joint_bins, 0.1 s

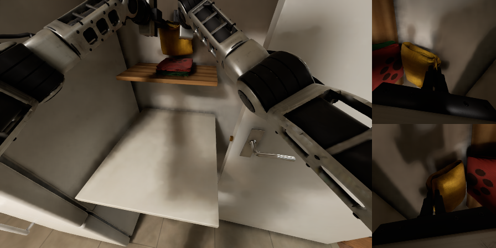R joints 95 -15 -35 27 7 -45 -53, 763 30 1339, 96 15 -22, -23 8 -97, 6. L joints 99 17 -68 46 64 -39 -75, 769 120 1345, 92 -31 -24, 23 -8 97, 6. Torso joints 477. Base. Camera 125 3 1360, 76 2 -65, 3 -100 0

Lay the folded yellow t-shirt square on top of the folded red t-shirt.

128 127 128 125 128 131 128 13 127 126 129 123 130 130 123 11 128 128 128 128
